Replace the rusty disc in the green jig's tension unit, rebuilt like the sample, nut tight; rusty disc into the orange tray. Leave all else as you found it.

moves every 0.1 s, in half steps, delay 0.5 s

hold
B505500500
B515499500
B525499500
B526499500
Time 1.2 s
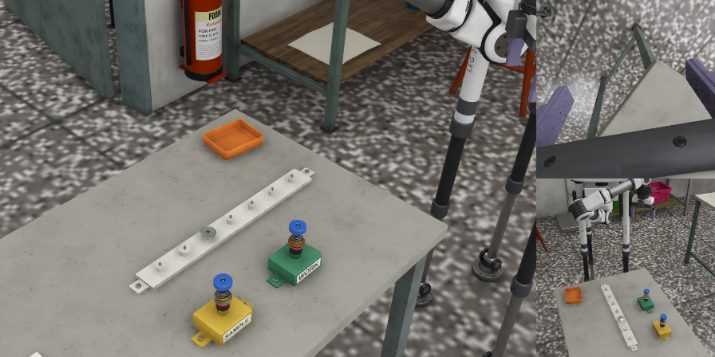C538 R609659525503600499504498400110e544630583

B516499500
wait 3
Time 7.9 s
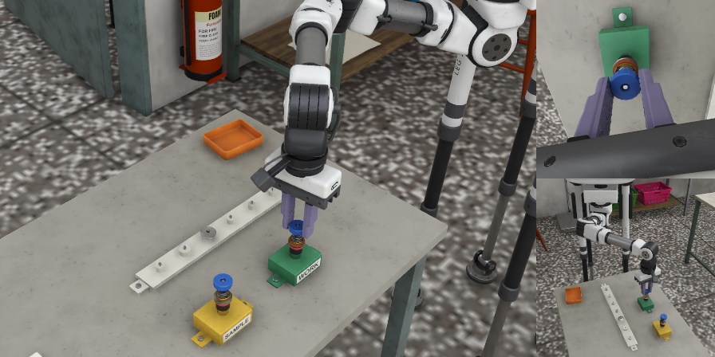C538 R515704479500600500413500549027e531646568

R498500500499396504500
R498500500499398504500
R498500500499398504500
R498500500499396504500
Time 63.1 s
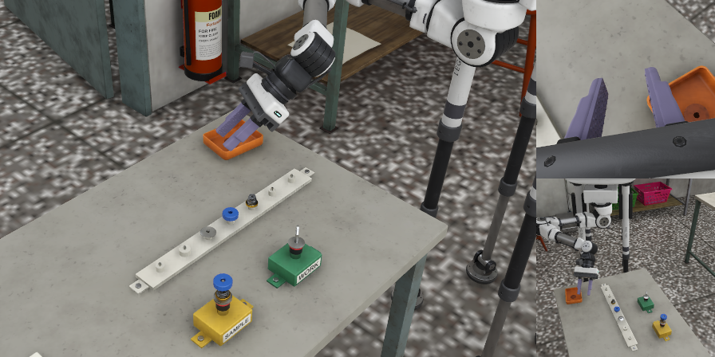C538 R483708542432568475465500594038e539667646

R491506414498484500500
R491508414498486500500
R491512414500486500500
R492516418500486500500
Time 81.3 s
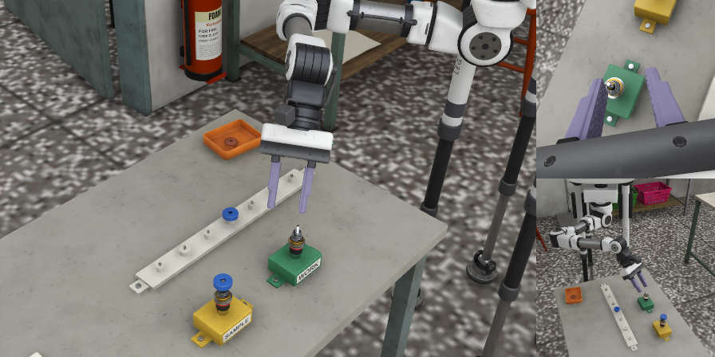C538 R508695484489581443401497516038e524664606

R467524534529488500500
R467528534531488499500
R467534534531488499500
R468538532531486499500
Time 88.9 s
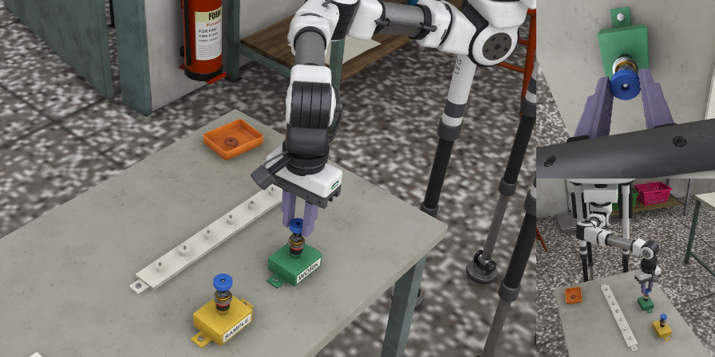C538 R515703479499600501433499574027e530649568

R500502498498610498500
R500502498498610498500
R500502500498608498500
R500502500498608498500
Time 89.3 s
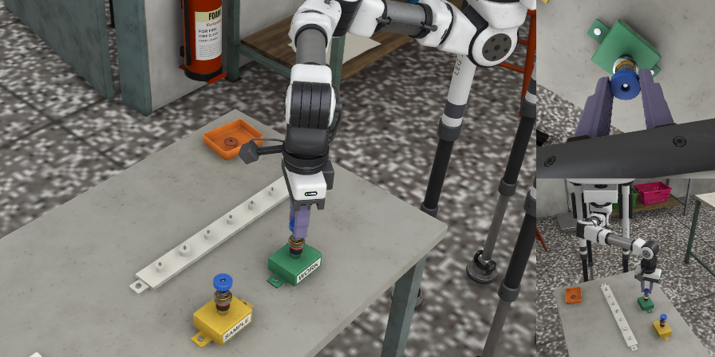C538 R515703479500600500505500600027e531647568

R500502500498602498510
R500502500498572498507
R500502500498528500500
R500502500500466500500
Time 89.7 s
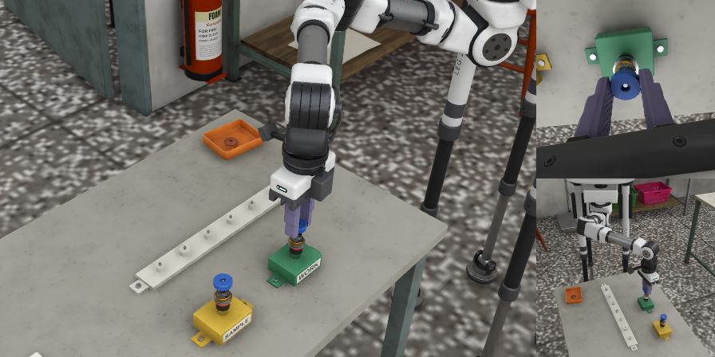C538 R515703479500600501568500574027e532644567

R500500500500416500500
R500500500500392500500
R500500500500386502500
R500500500500386502500
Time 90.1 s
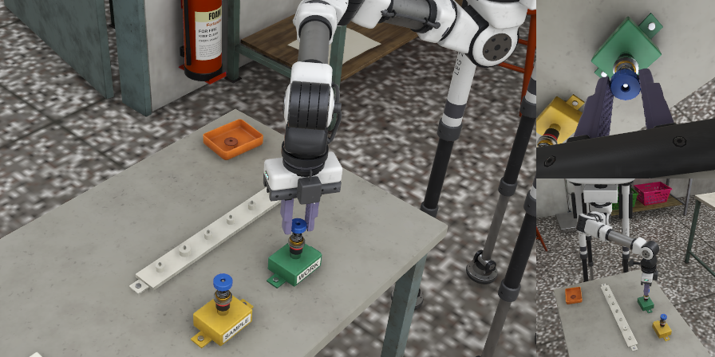C538 R515703479500600500598500522035e533641568

R500500500500386502500
R500500498500386502500
R500500500500386502500
R500500500500386500500
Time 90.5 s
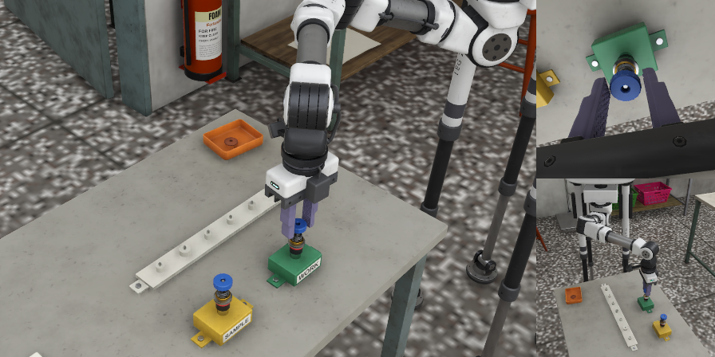C538 R515704479500600500561500579034e532644568

R498500500500388500500
R500500500500388502500
R500500500500386502500
R500498500500386502500
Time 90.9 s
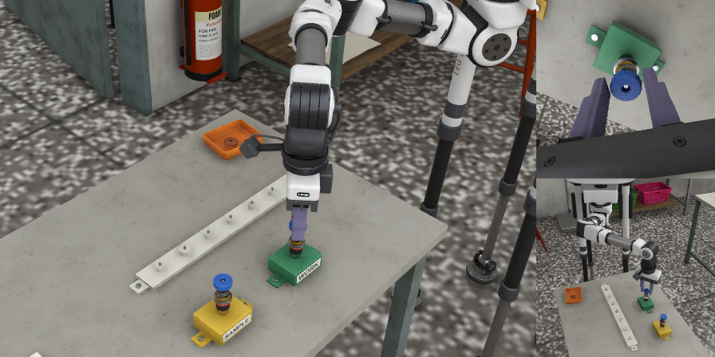C538 R515704479500600500494500600034e531647568

R500500500500386502500
R500500500500386502500
R500500500500386500500
R500500500500386500500
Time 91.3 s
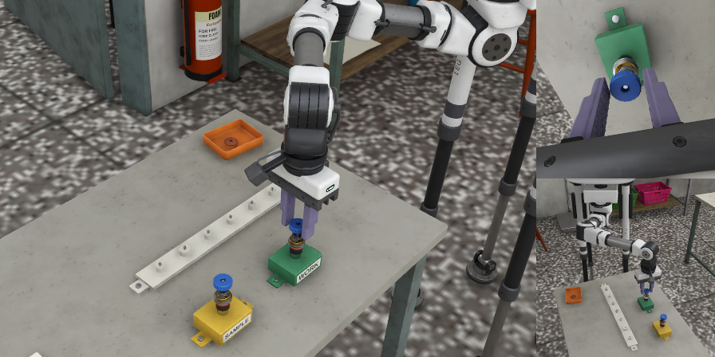C538 R515703479500600500417500556034e530650568

R500500500500386502500
R500500500500388502500
R500500500500388502500
R500500500500386502500
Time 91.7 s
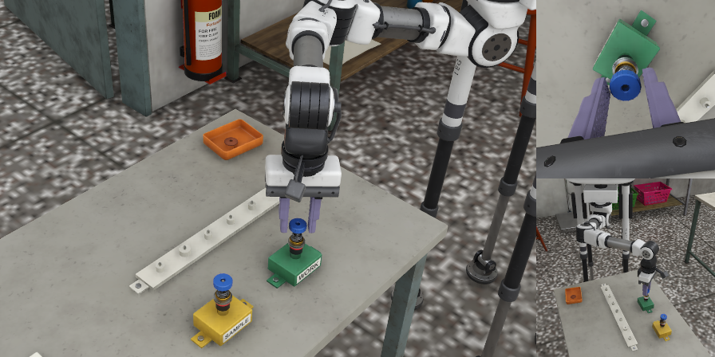C538 R515703479500600500403500477034e529653568

R500500500500386502500
R500500500500386502500
R500500500502386502500
R500500500502386502500
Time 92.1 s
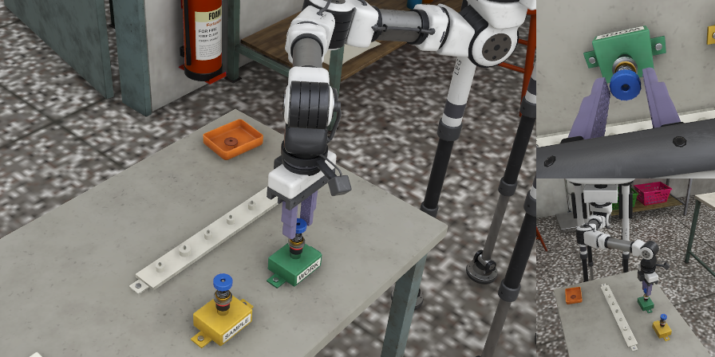C538 R515703479500600500450500413034e529655568

R500500500500386500500
R500500500500386500500
R500500500500394502466
R500500500500426502500
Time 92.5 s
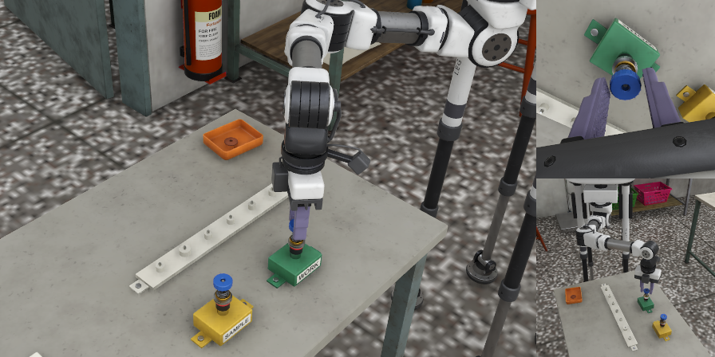C538 R515703479500600500530500405034e529656568

R500500500500464500500
R500500500500488500500
hold
hold
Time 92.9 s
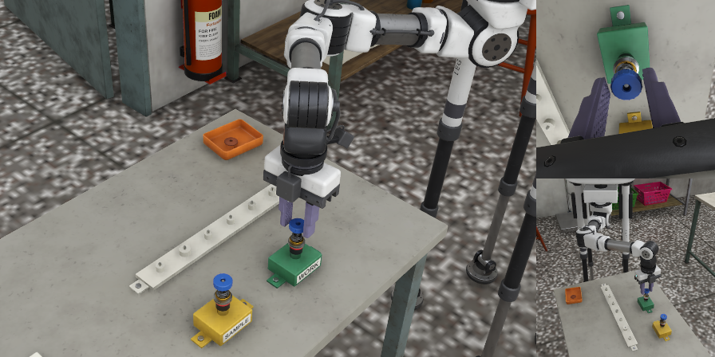C538 R515703479500600500585500447034e529658567

hold
hold
hold
R500500500500546500500
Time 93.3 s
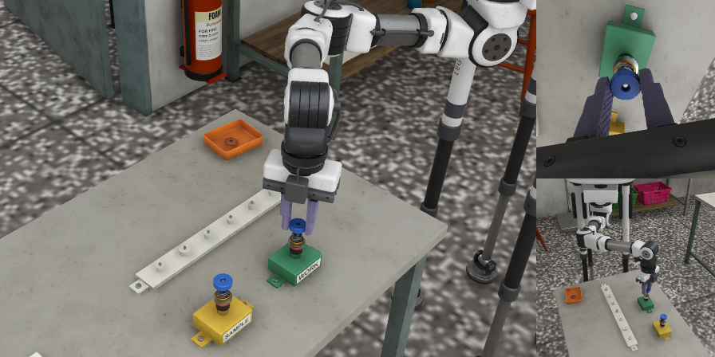C538 R515703479500600500596500471027e529658567

R500500500500592500500
R500500500500612498500
R500500500500612498500
R500500500500612498500
R500500500500614498500
R500500500498614498500e499500504
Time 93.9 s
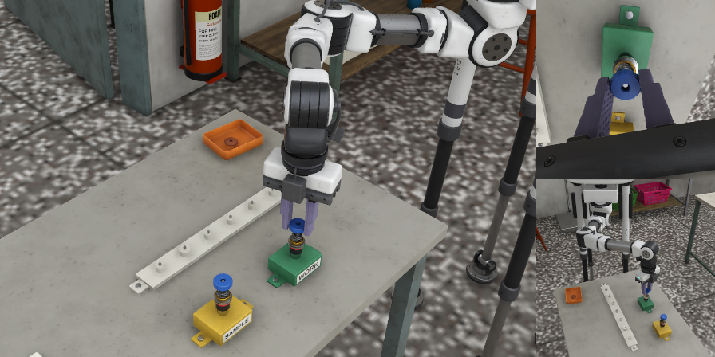C538 R515703479500600500587500451027e529658567

R500500500498614498500
R500500500498614498500
R500500500498614498500
R500500500498614498500
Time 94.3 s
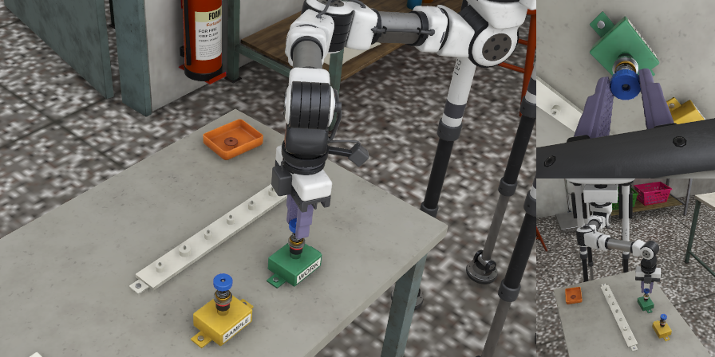C538 R515703479500600501514501401027e529655567

R500500500498614498500
R500500500498614498500
R500500500498614498500
R500500500500612498500
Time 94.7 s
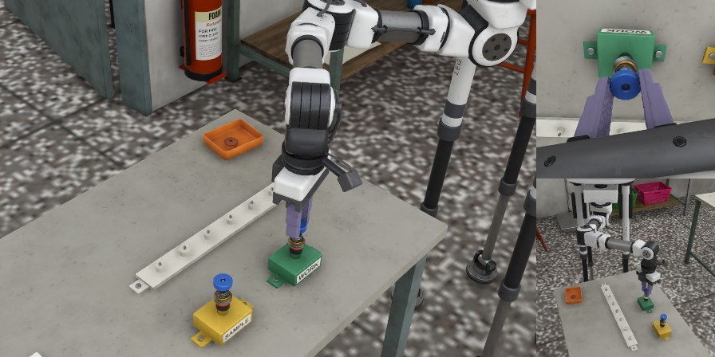C538 R515703479500600501445501416027e529655567

R500500500500612498500
R500500500500614498500
R500500500498614498500
R500500500497614497500
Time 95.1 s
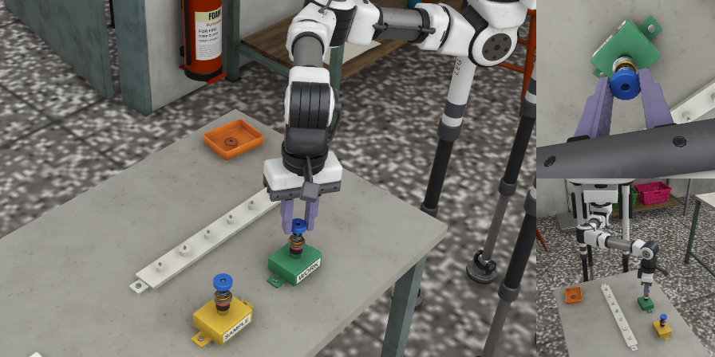C538 R515703479500600500400500493027e529652568

R500500500497614497500
R500500500498614498500
R500500500498614498500
R500500500498614498500
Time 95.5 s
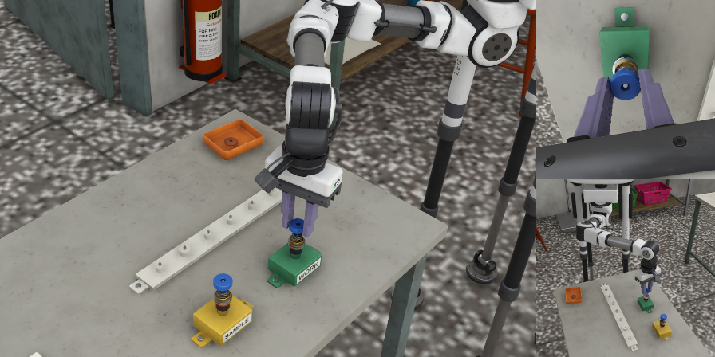C538 R515703479499600501427499568027e530650568

R500500500498612498500e501494506
R500500500498612498500
R500500500498614498500
R500500500498614498500
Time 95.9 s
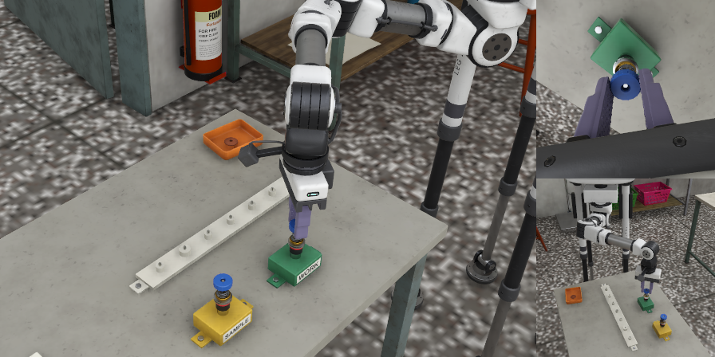C538 R515703479500600501490499599027e531647568

R500500500498608498510
R500500500500574500507
R500500500500530500500
R500500500500466500500
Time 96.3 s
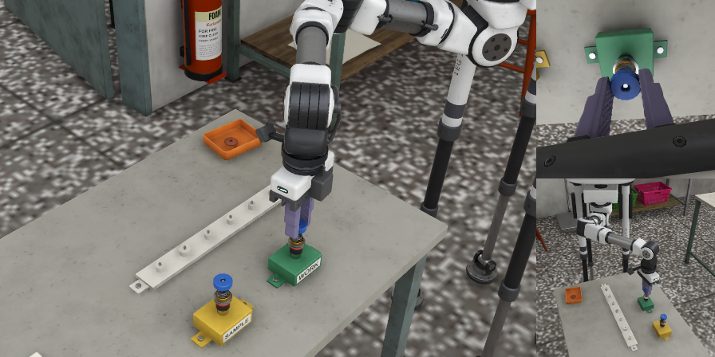C538 R515703479500600501573499569027e532644568

R500500500500416500500
R500500500500392502500
R500500500500386502500
R500500500500386502500
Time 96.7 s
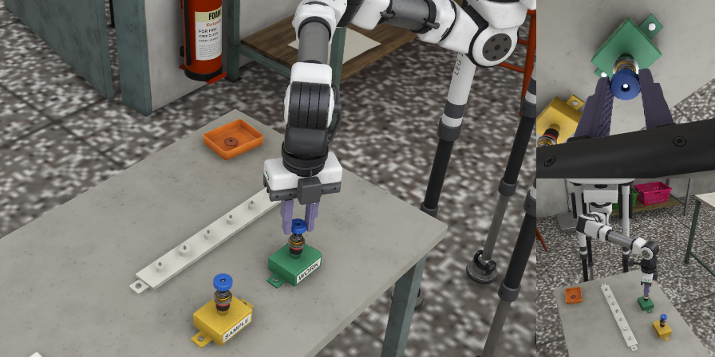C538 R515703479500600500598500522037e533642568

R500500498500386500500
R500502500500386502500
R500500500500386502500
R500500500500386502500
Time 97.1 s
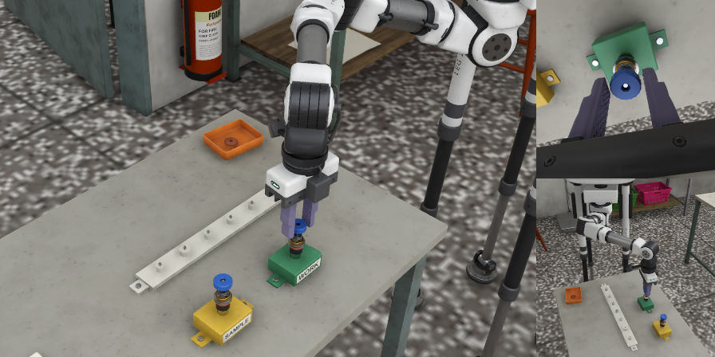C538 R515703479500600500561500579034e532645568

R500500500500386502500
R500502500500386502500
R500500500500388502500
R500500500500388502500
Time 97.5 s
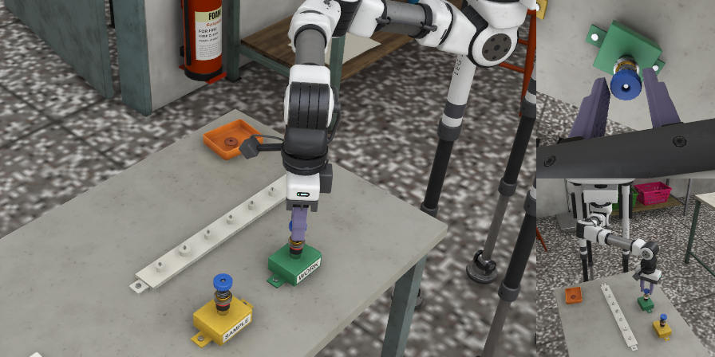C538 R515704479500600500484500599034e531648568

R500500500500386502500
R500500500502386500500
R500500500502386502500
R500500500500386502500
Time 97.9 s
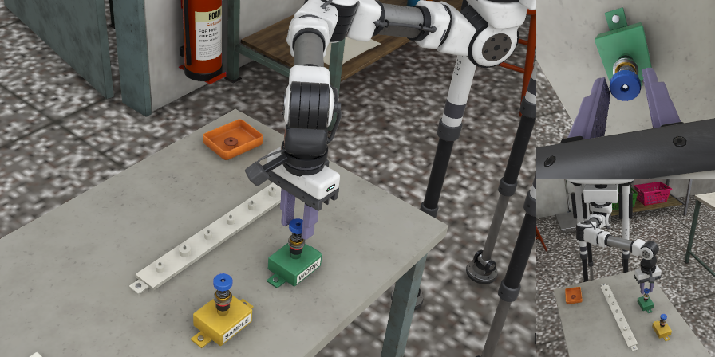C538 R515704479500600500417500555034e530651568

R500500500500386500500
R500500500500388500500
R500500500500388502500
R500500500500386502500
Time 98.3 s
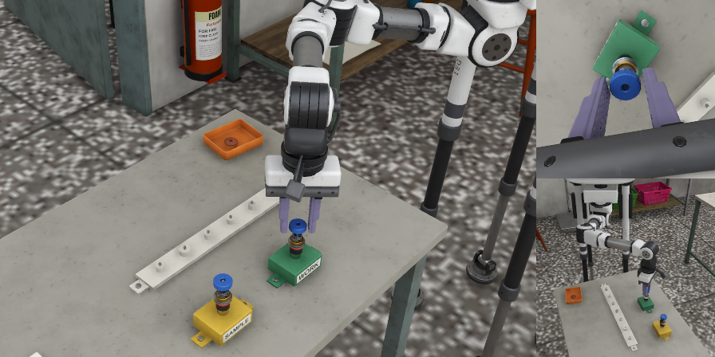C538 R515703479500600500401500487034e529653568

R500500500500386502500
R500500500500386502500
R500500500500386502500
R500500500500386502500
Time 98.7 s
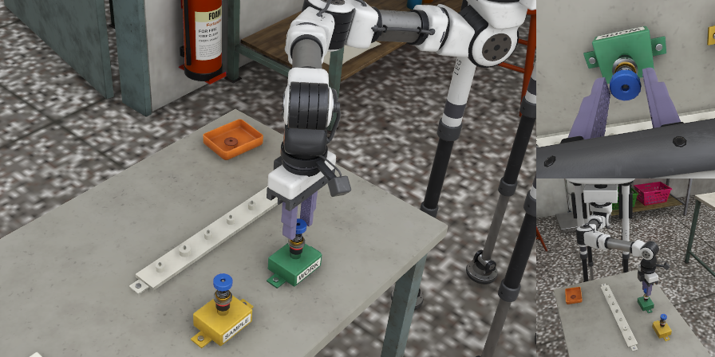C538 R515704479500600500450500413034e529655568

R500500500502386502500
R500500500502386502500
R500500500500394500466
R500500500500426500500
